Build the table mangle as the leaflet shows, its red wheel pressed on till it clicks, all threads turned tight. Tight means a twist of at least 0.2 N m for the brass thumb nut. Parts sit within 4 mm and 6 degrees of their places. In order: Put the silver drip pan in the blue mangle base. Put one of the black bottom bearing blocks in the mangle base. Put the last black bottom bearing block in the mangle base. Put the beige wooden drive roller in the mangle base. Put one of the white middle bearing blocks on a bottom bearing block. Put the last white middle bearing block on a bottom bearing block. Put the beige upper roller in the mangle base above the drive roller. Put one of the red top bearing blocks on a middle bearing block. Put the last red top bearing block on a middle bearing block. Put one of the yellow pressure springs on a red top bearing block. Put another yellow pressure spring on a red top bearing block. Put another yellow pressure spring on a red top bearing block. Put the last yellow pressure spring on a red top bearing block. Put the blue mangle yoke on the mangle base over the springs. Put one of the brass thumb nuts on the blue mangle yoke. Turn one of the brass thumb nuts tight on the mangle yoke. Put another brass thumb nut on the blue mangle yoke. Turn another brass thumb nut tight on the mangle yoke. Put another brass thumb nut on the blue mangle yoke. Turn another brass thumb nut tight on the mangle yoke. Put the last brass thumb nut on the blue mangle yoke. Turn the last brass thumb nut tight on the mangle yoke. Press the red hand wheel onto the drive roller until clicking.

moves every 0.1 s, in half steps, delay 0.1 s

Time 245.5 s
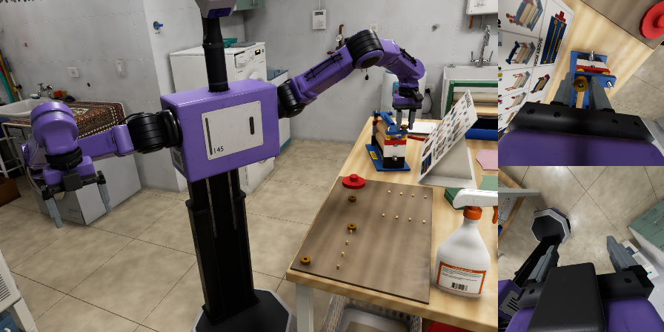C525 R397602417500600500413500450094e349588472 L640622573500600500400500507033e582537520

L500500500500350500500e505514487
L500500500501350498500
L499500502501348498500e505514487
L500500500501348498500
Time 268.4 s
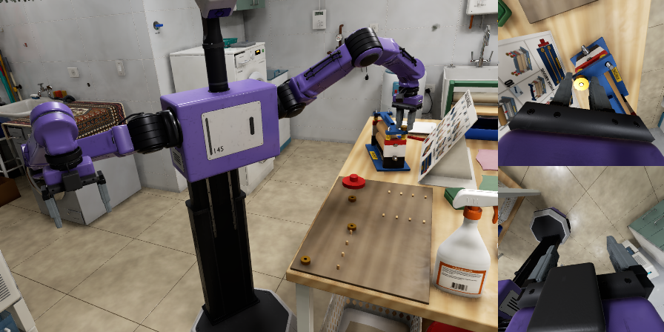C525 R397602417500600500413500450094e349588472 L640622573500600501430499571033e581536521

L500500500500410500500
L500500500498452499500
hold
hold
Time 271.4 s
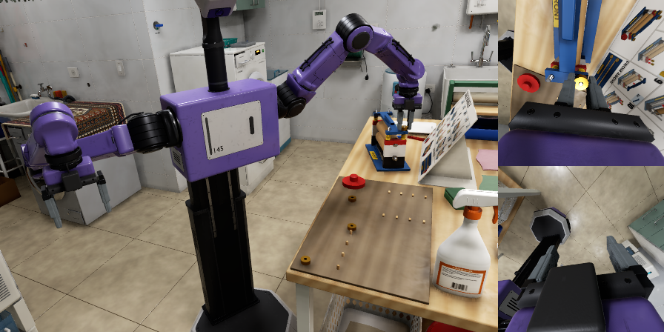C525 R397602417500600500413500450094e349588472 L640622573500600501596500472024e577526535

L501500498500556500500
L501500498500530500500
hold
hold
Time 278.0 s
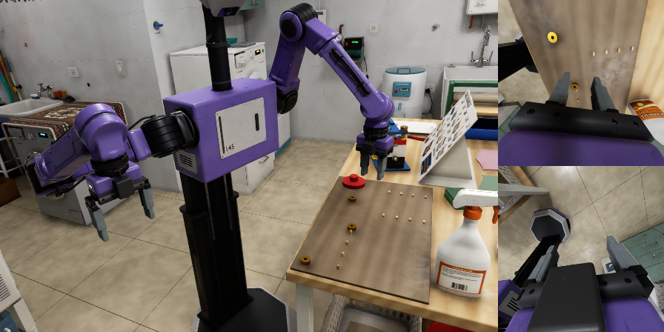C525 R427602404500600500428500431094e366588446 L583629489500600501571501430041e534515524

L408536389498512499500e524522474
L404538394497510501500e522526469
L399538398497510501500e520532463
L395538400497510501500e518536460
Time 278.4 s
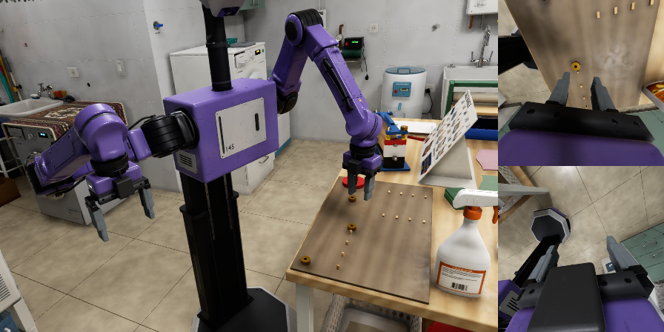C525 R427602404500600500428500431094e366588446 L568635471500600501567500425041e537519520

L391538405497510501500e515542456
L389540408497510501500e511546451
L386542413499510502500e509552448
L384544417499510502500e505558446
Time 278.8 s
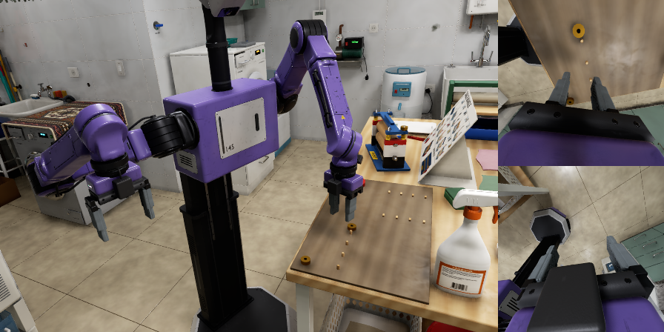C525 R427602404500600500428500431094e366588446 L551642456500600501562500422041e540525513

L383544423499512502500e503564445
L388546431498510499500e502566446
L400544442498508499500e501566453
L421542456e504560461
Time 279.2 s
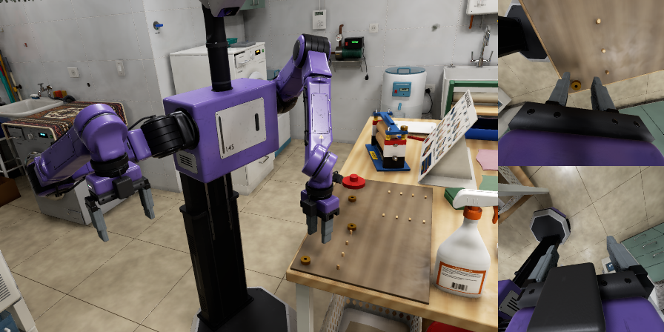C525 R427602403500600500428500431094e366588446 L533649444500600501558501418041e540534505

L449538472497504501500e505548471
L474532485e508536482
L490524494e510524490
Le512516495
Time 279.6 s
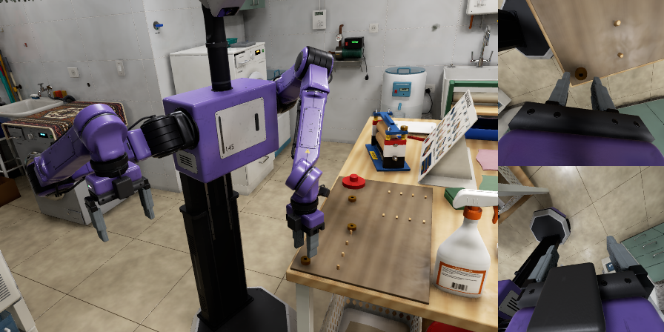C525 R427602403500600500428500431094e366588446 L525655439500600500556500417041e541543499

L500506500
L502502501500500500500
hold
hold
L500500500
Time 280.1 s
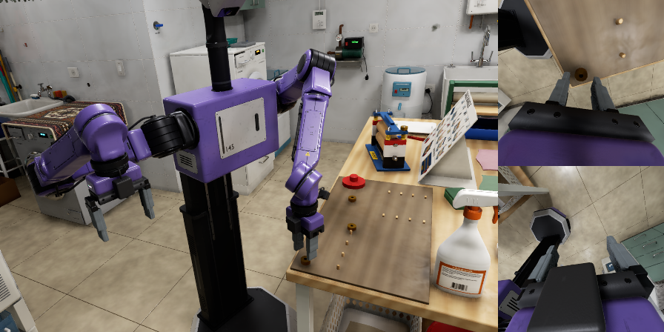C525 R427602404500600500428500431094e366588446 L525656439500600500556500417041e542545499

hold
L500506500
L500518500e512518495
L500532500e521532491
L500540500500498500500e526542490
L500538500e525540491
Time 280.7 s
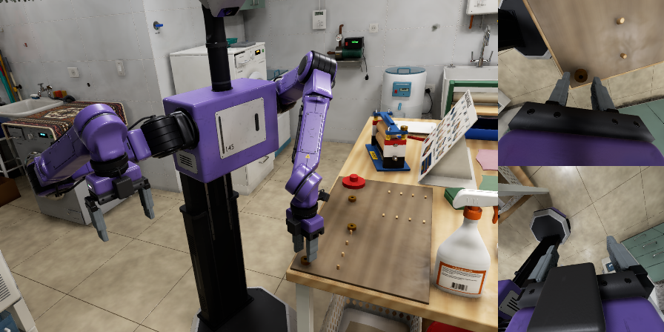C525 R426602404500600500428500431094e366588446 L525658439500600500556500417041e544547498

L502530501e521530496
L502520501e515522497
hold
hold
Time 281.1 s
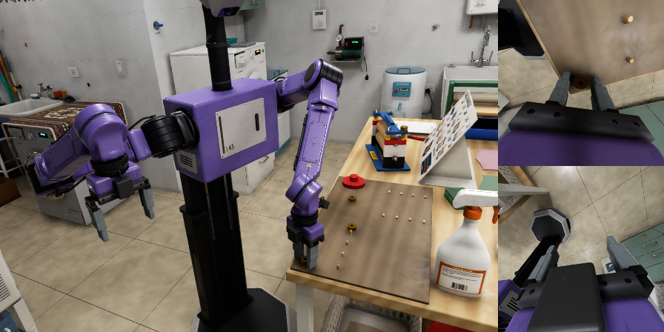C525 R427602403500600500428500431094e366588446 L525663439500600500557500418041e547552497

hold
L500500500500500500475
hold
hold
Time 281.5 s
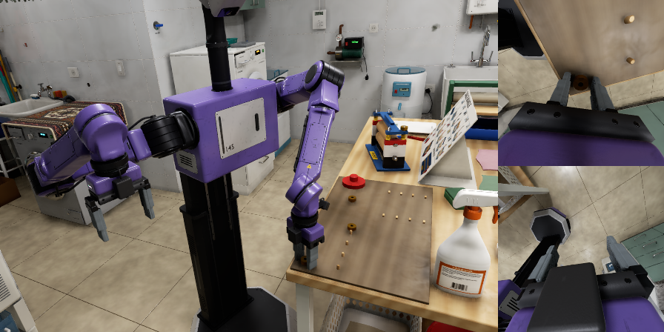C525 R427602404500600500428500431094e366588446 L525664439500600500557500418025e548553497

hold
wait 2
L503486502500498500500e512496507
L510470506500492500500e523488515
L527460517500482500500
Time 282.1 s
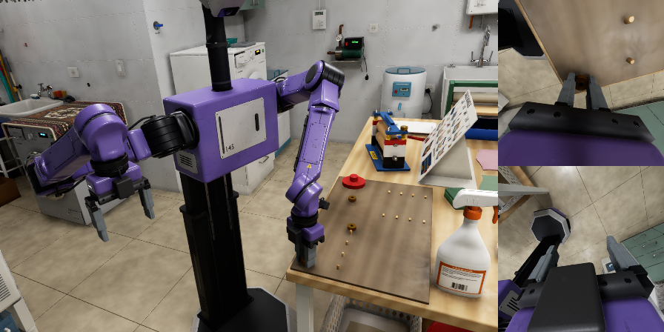C525 R427602403500600500428500431094e366588446 L525663439500600500557500418024e548553497

L548458529500470500500
L566458541500460500500
L578460548500452500500
L586462555502450501500
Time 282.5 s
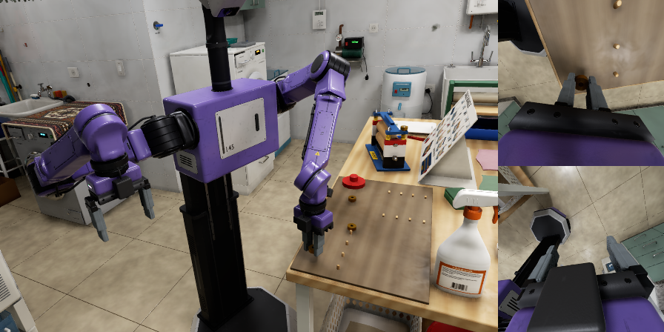C525 R427602403500600500428500431094e366588446 L532657443500600500569499428024e553547502

L587464558502448501500
L588464560502448501500
L587466562500446500500
L586466564500446500500
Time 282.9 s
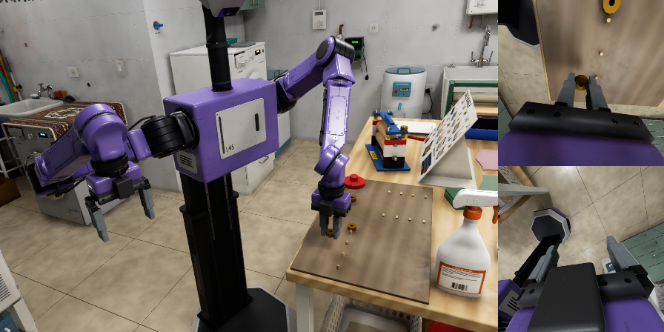C525 R427602403500600500428500431094e366588446 L546651452500600500587500451024e558539511

L585466566500446500500
L584468567502448501500
L583468569502448501500
L582468571502448501500
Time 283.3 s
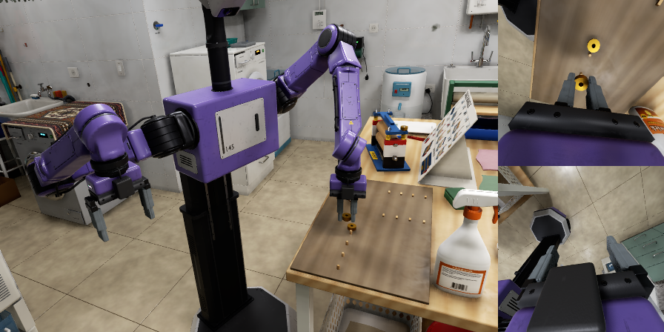C525 R427602404500600500428500431094e366588446 L559646463500600499598500478024e561531521

L581468573503448499500
L578470573503448499500
L577470575501448498500
L577470575500446500500
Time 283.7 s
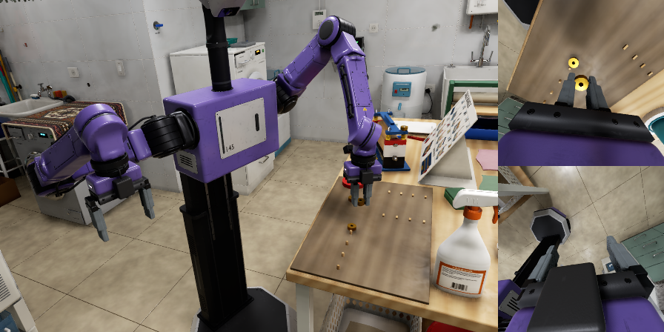C525 R427602404500600500428500431094e366588446 L572641474500600500600500507024e563526531

L575470579500446500500
L574470580500446500500e505478565
L572470581503448499500e502480563
L571470583503448499500
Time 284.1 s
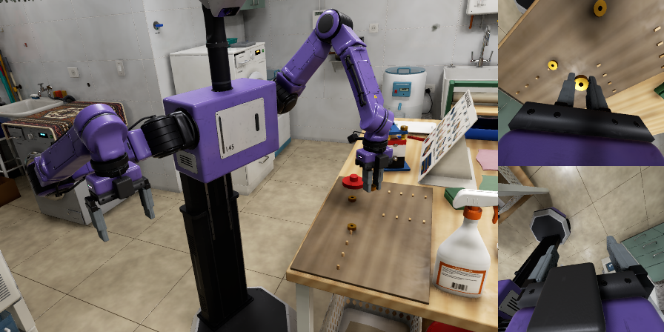C525 R427602404500600500428500431094e366588446 L584636487500600499593500536024e564522541

L568470584502448501500
L567470585500448500500
L564470586500446500500
L563472588501446498500
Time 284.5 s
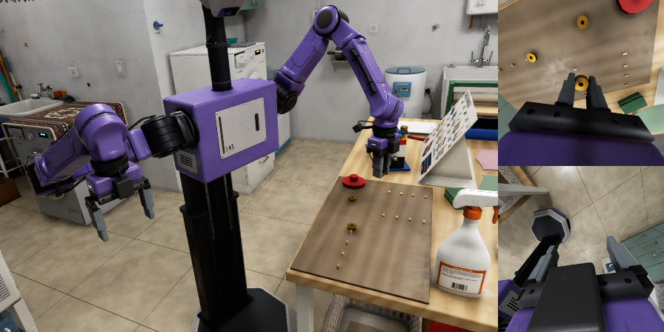C525 R427602404500600500428500431094e366588446 L595631500500600499580501561024e563519551

L560472589501446498500
L560472590503448499500
L557472591502448501500
L555472595500448500500e486492545
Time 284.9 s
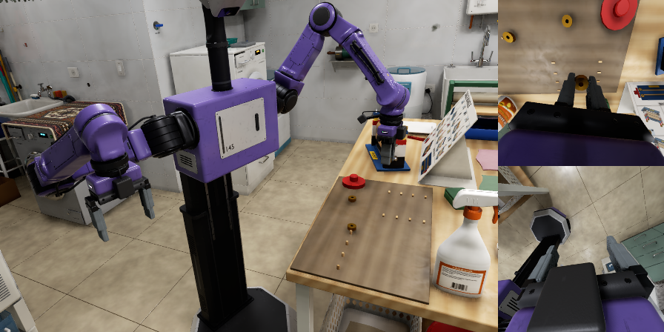C525 R427602404500600500428500431094e366588446 L604627514500600500558500581024e561516559

L550474592500450500500e487494541
L535480568500464500500e491496529
Le493498512
L508496514503492499500
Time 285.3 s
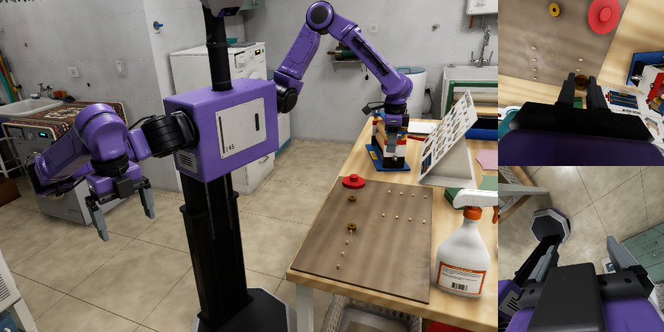C525 R427602404500600500428500431094e366588446 L611623527500600499537501593024e559515566

hold
hold
hold
L515492531500484500500
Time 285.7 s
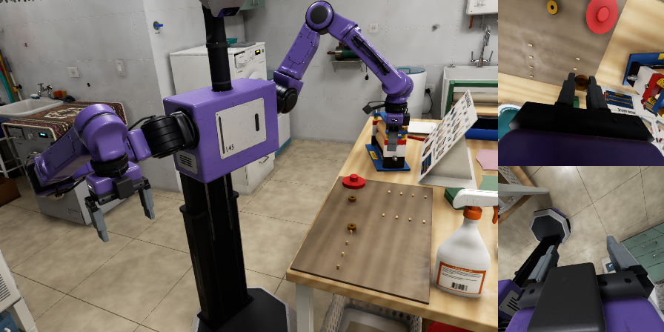C525 R427602403500600500428500431094e366588446 L612623528500600500535500594024e558515565

L528484561500468500500
L539476586498454499500e482490504
L542474597500450500500e480486487
L542474601500448500500e481486469
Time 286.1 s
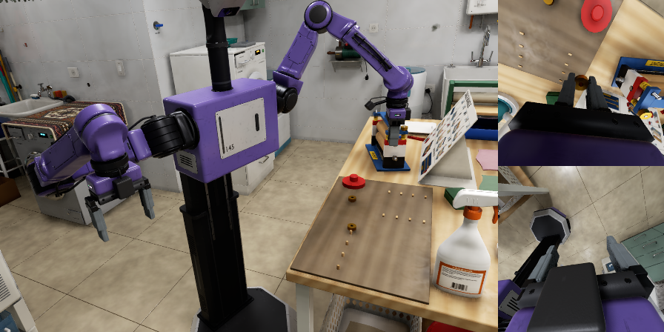C525 R427602404500600500428500431094e366588446 L616621537500600500519500598024e557515567

L540474600500446500500e486490463
L538476601500446500500e494496462
L537476603500448500500e501500462
L533476605502448501500e508504461
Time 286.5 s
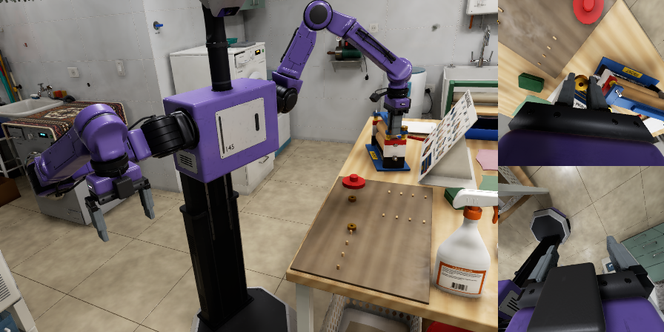C525 R427602403500600500428500431094e366588446 L622617553500600499489501599024e555513562

L532476607503448499500e515508460
L530478606503448499500e520514463
L528478605501448498500e526518469
L526478606501448498500e530520487
